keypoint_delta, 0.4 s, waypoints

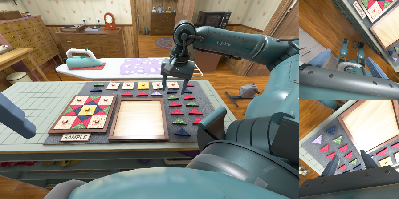R 100 288 371, -1 100 0, -95 -1 31, 69. L -224 137 52, 0 100 0, 82 0 58, 110. Base. Head -35 43. Camera 469, 0 68 73, 100 0 0

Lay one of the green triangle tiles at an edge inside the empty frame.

R575559543454500472547501528 B500500500 E501500
